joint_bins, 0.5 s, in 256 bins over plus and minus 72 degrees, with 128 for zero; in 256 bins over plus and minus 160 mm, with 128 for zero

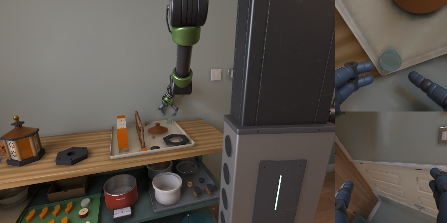R joints 6 -15 138 0 -105 0, 477 -259 246, 84 -8 -54, 53 -5 84, 126, tips 0 -75 146, 12 74 147, -12 74 147. L joints 2 34 53 -38 -71 -96, 708 298 71, 13 -3 -99, 26 97 0, 54, tips 0 36 133, 12 -35 134, -12 -35 134. Torso joints 751. Base. Camera -594 288 487, 96 1 -29, 0 -100 -3

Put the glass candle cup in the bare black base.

128 128 128 128 128 128 255 128 128 128 128 128 128 128 128 128 128 129 125 127 130 129 109 128 128 128 128 128 128 128 128 128 128 128 128 128
